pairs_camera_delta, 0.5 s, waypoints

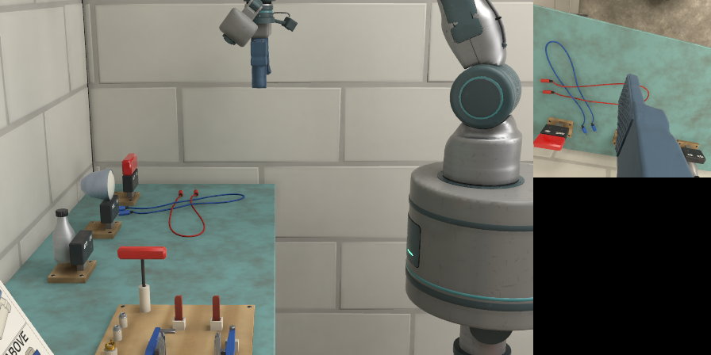R -16 -216 1692, 0 97 26, -8 26 -96, 90. Base. Camera 552, 0 -97 -26

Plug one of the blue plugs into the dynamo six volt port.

position x=+0 y=-1 z=+2 rotation rx=-0.1 ry=+0.0 rz=+0.0 | base forward=+106 left=-82 turn_left=+0.0
